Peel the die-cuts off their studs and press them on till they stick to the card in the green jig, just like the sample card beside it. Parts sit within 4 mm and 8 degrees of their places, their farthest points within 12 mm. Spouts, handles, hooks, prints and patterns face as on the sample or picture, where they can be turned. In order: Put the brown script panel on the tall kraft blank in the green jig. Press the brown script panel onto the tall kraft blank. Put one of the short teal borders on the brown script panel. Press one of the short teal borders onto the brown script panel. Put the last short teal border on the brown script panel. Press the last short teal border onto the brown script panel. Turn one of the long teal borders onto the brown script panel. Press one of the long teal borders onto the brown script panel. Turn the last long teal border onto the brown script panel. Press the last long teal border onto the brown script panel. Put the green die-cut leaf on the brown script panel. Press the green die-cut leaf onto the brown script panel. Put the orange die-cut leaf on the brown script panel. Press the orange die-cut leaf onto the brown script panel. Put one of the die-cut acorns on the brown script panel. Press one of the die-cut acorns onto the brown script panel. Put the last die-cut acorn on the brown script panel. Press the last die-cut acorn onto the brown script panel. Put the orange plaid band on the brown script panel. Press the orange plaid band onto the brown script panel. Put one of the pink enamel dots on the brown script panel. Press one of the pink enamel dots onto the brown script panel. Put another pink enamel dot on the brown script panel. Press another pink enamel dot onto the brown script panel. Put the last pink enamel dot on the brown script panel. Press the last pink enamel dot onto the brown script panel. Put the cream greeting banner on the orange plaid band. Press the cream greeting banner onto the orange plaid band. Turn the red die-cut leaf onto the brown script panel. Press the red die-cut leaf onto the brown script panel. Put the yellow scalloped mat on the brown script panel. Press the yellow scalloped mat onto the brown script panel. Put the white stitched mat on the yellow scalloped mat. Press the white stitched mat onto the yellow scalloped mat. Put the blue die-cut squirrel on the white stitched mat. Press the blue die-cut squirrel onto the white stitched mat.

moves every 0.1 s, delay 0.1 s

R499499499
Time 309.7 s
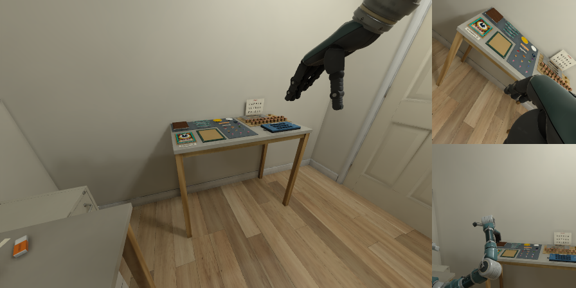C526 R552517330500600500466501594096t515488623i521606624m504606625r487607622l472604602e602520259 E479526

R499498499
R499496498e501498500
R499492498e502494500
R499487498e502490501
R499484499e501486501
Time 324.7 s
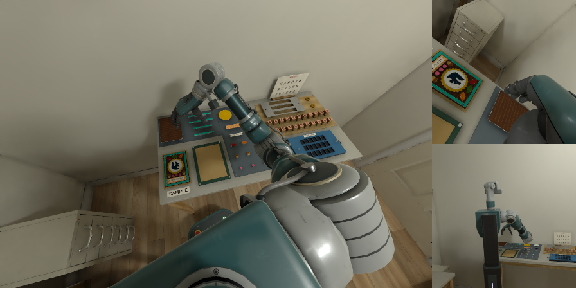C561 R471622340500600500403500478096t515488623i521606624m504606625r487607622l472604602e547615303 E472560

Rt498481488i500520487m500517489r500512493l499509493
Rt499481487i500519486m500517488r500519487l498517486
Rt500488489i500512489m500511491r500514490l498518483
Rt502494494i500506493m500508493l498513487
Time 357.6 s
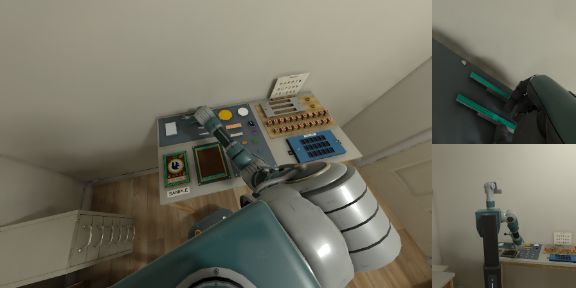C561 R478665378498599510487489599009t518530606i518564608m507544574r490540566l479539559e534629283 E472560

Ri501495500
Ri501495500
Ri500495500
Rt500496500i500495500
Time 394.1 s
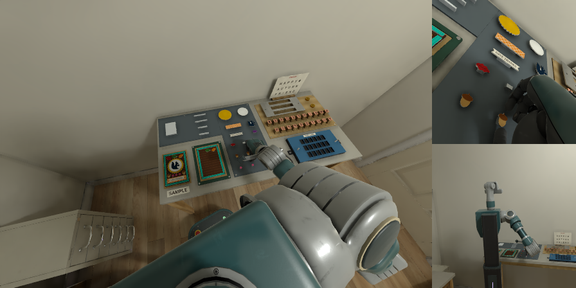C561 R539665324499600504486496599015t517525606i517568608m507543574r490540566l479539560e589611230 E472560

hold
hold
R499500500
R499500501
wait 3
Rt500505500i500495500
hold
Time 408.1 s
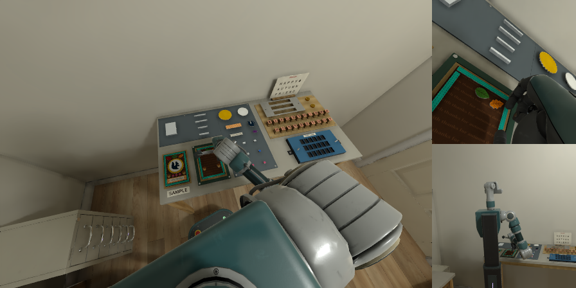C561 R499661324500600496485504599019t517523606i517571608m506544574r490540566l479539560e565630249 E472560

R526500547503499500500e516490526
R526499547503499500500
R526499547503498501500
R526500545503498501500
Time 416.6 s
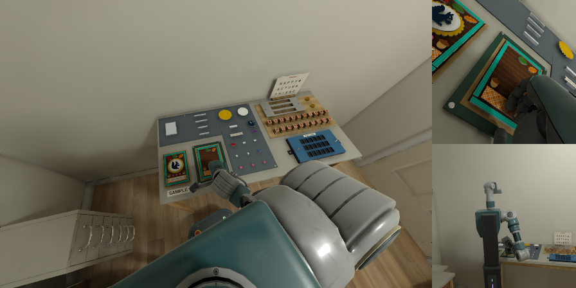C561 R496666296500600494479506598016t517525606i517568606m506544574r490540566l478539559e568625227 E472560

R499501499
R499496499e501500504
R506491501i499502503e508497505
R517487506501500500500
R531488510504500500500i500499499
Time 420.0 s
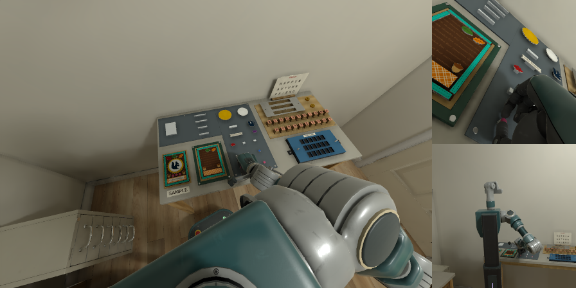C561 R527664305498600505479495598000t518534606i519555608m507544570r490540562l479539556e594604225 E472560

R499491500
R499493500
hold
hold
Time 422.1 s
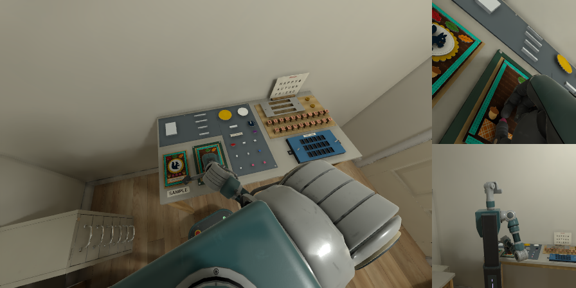C561 R489666305500600500479500598000t518534607i519555609m507544568r490541561l479540555e562630234 E472560

hold
Rt500501499i500498499
Rt500499500i500499500
Ri500501500
R499499499t500498500i500502500
R499498499t500497500i500505500m500500501r500500501l500500501
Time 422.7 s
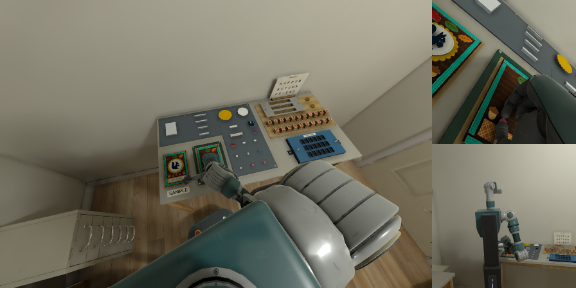C561 R489666305500600500479500598001t518533606i519555609m507544568r490541561l479540555e562630234 E472560

R499496499t500493501i499510499m500500503r500500502l500500502
R501496496498500500500t500496500i499508499m500500505r500499503l500499504
R503497491495500499500t499499500r500499503l501499503
R504498488494500499500m500500503r500500502l501499502
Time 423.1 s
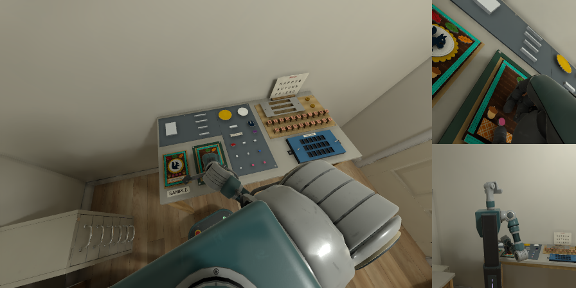C561 R489665304500600498479502598012t518527607i518564608m507543572r490540563l478539557e562630234 E472560

R503500488495500499500r500500502l501500501
R502504492497500499500l500500501
R501508495498500499500m500500501
R500508498
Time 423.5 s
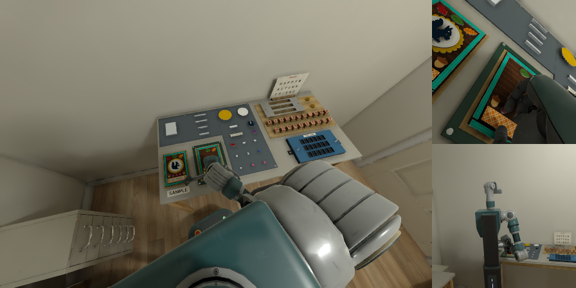C561 R490665301501600492480508598011t517529607i518565608m507543574r490540565l479539559e562629233 E472560

R500506499
hold
Ri499501502
Ri499501503
R500504498
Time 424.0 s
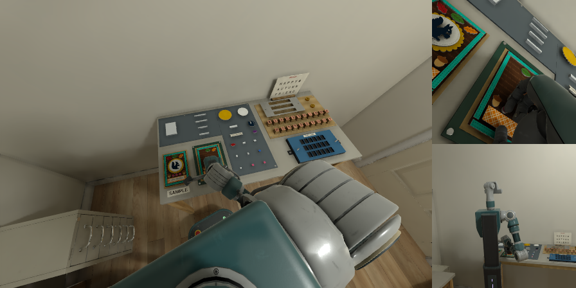C561 R490666301501600493480507598010t517529607i518564606m507543574r490540565l478539559e562629233 E472560

R500499498
R502493498i499502503
R512490500500500500500
R524489503502500500500e526489501
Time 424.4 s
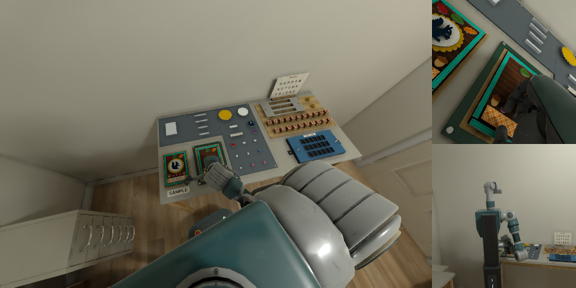C561 R491664300501600492480508598011t517529607i517566609m507543574r490540565l478539559e562629233 E472560

R538492506503500500500i500500499
R546495508504500501500
R550498508504500501500i500499499
R550500507504500501500
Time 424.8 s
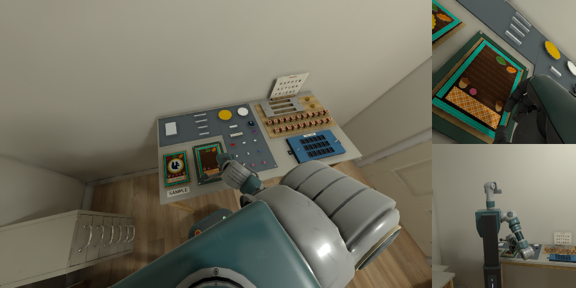C561 R507661303500600496479504598011t517529607i517566608m507543574r490540565l478539559e575622232 E472560

R549500508504500500500
R549500508504500500500
R547500508504500500500
R544501507503500501500
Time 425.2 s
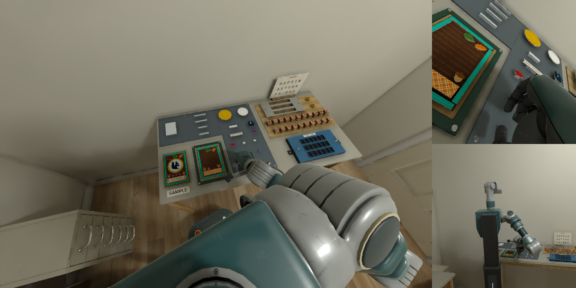C561 R526661306499600501479499598011t517529607i517565608m507543574r490540565l478539559e592607228 E472560

R536503506503500501500
R528505504
R516508502502500499500
R507509501501500499500e502497500
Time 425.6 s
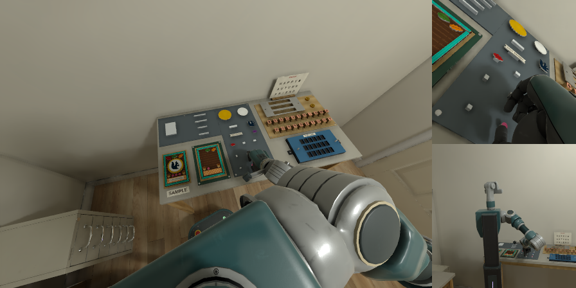C561 R539662308498600504479495598011t517529607i517565608m507543574r490540565l478539559e600594224 E472560

R500507501
hold
hold
hold
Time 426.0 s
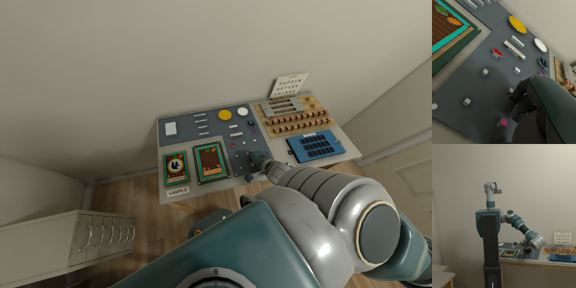C561 R541665309498600505479494598011t517529607i517565608m507543574r490540565l478539559e601594224 E472560

Rt500503500i500497500
Rt500505500i501494500
hold
Ri501494500
Rt500502500i500494500
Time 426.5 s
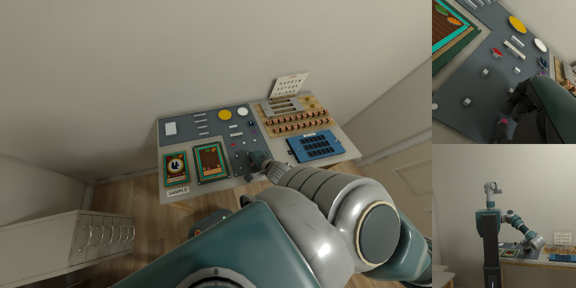C561 R541664309498600505479494598004t517533607i518560608m507543574r490540565l478539559e601594224 E472560

Rt500499500i500494500
Rt500497499i501494499
Rt500500499i500498498
Rt501502499i501498498m500500497r500501498l501500498
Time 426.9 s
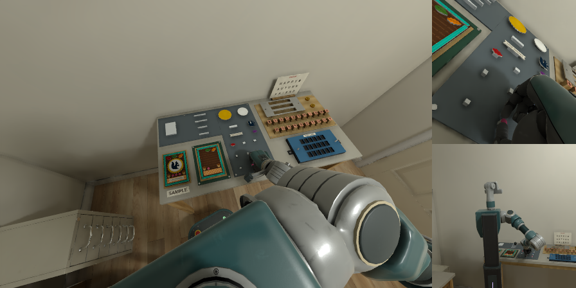C561 R541664309498600505479494598001t517533607i519555609m507543574r490540565l478539559e601594224 E472560

Rt500504499r500500497
Rt500503499i500498499m500500497l501500497
R499498500m500500497r500500497
R499496500r500501498l500501498
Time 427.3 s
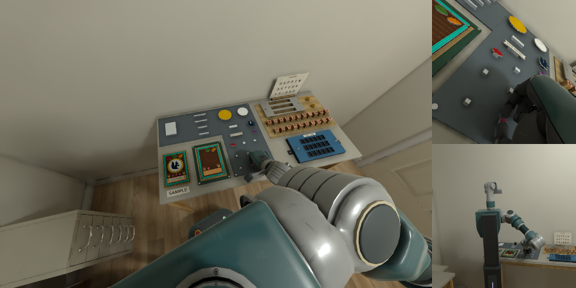C561 R541664309498600505479494598000t518534607i519555608m507544571r490540563l479539557e601594224 E472560

R499492500i501497498m500500497
R499491500r500501499l500501499
R499493500t500502499i501496499
Rr500501499l500500499
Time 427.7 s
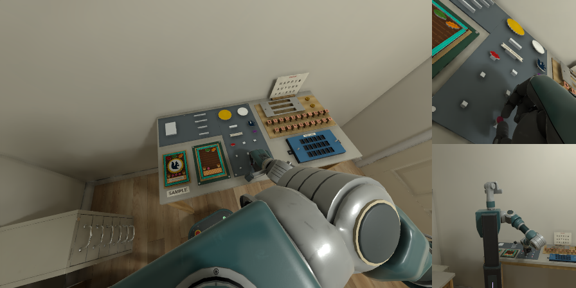C561 R541662309498600505479494598000t518534606i519554608m507544568r490541561l479540555e602593224 E472560

hold
Rt500503499i500498499
Ri500498499
R497500499i500500499
R493499498t500497501i499506501m500500502r500500502l500500502
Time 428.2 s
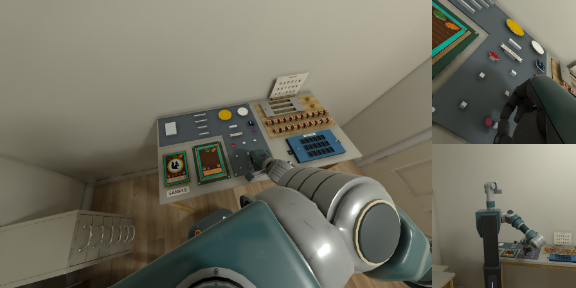C561 R541661309498600505479494598000t518537605i520550607m507544568r490542560l479540554e602592224 E472560

R491500497t500493502i498513501m500499504r500499505l501498503
R491504497t500491503i498513501m500498504l501498503
R493507498t500494501m499499503r500498503l501499503
R496508499t500497499m499501503r500500502
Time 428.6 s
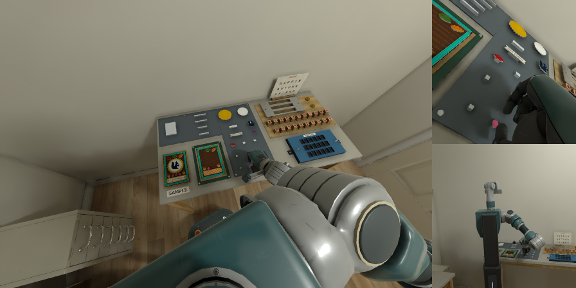C561 R538662308498600505479494598008t517530608i518563608m507542572r490541565l479538558e600594223 E472560

R498507500
R499506500t500500499l500501501
R499504500
hold
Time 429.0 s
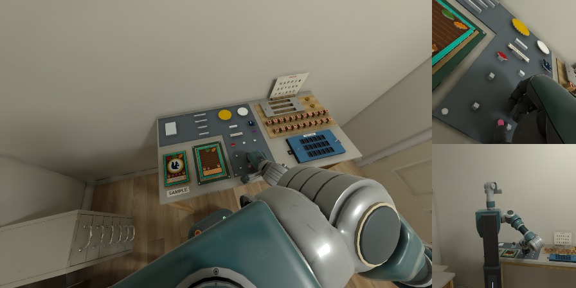C561 R538665308498600505479495598010t517529606i517565608m506543574r490541566l479539559e599596223 E472560

hold
hold
R500503501
R500506501500500501500
hold
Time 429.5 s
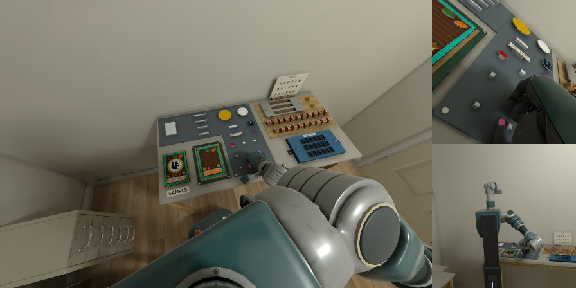C561 R538666308498600505479494598010t517529606i517565608m506543574r490541566l479539560e599597223 E472560

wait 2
Rt500502500i500497500
Rt500505500i501495500
hold
Ri501495500
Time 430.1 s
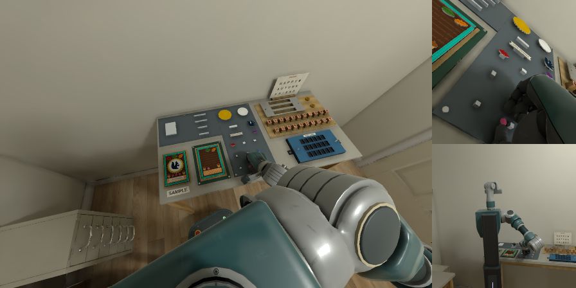C561 R538667308497600505479494598009t517530606i518564608m506543574r490541566l479539560e598597223 E472560

Ri500495500
Rt500501500i500495500
Rt500502500i500495500
Rt500503500i501495499
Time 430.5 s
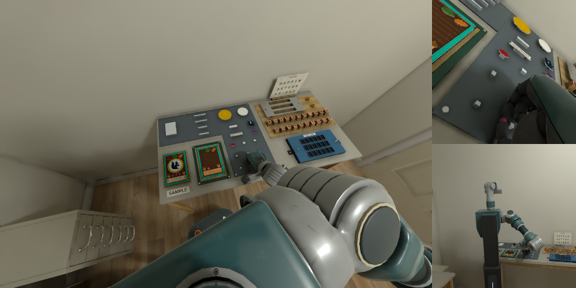C561 R538667308497600505479494598002t517534606i518558608m506543574r490541566l479539560e598597223 E472560

Rt500499500i500499499
Rt500501499i500497498m500500499r500500499l500500499
Rm500500497r500500497l500500497
R499498500500500499500t501503499
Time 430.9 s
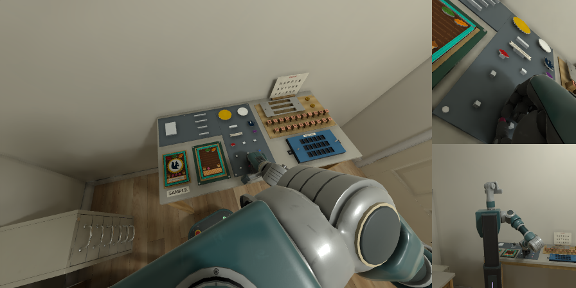C561 R538667308497600505479494598000t517534607i519555608m506543574r490541566l479539559e598597223 E472560

R499495500m500500497r500500497
R499488500t500504498m500500497r499500497l500501498
R499484500
R499487500m500501498r500501498l500501498
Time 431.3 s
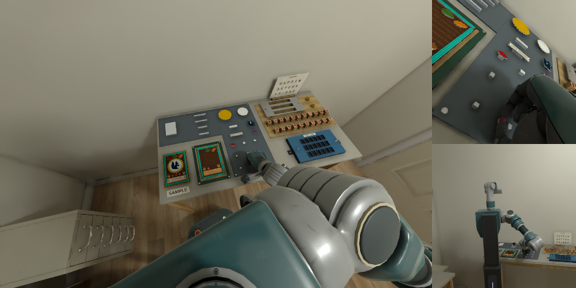C561 R538664308498600505479494598000t518534607i519555608m506543570r490541562l479539556e599596223 E472560

hold
hold
hold
R487497500
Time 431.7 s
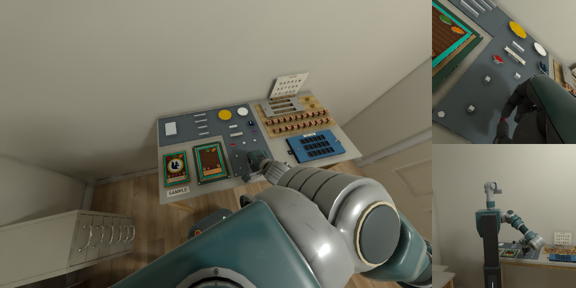C561 R538661308498600505479494598000t517535606i519555608m506544568r490542560l478540555e600595223 E472560

R474495499e491517508
R460495498499500499500
R454498498498500499500
R449499498498500500500
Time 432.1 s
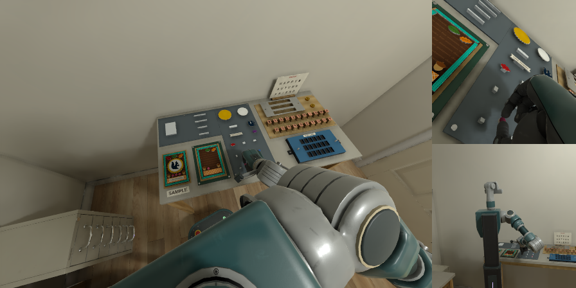C561 R530660307499600505479495598000t517535606i519555608m506544568r490542560l478540554e596601226 E472560

R448500498498500500500
R448501498498500500500
R449502498
R454503498498500500500e460528512
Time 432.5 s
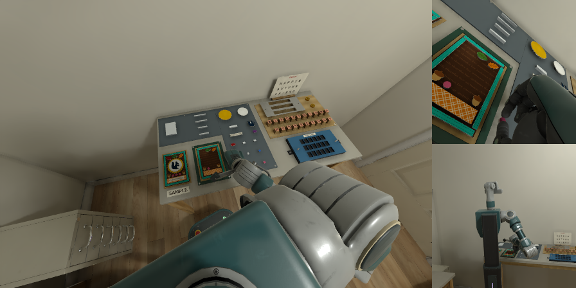C561 R512660307499600503479497598000t517535606i519555608m506544568r490542560l478540554e581618230 E472560

R461505498
R473509499
R484512498
R493511499
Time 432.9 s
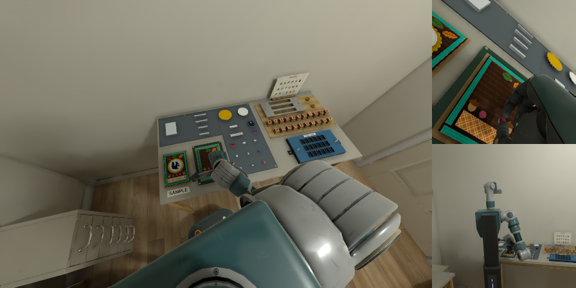C561 R495662306499600500479499598000t517535606i519555608m506544568r490542560l478540554e567628234 E472560

R497508499500500500500
hold
hold
R500500499
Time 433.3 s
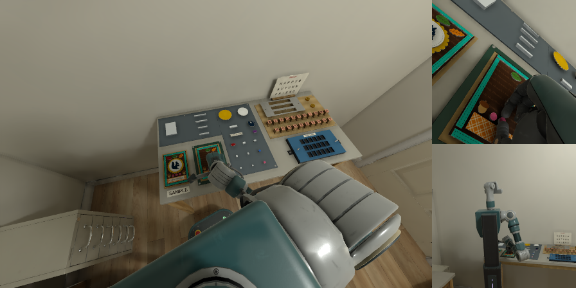C561 R493666306499600500479500598000t517535606i519555608m506544568r490542560l478540554e565628234 E472560

hold
hold
hold
Rt501503499
R499499500t500501500i500499500
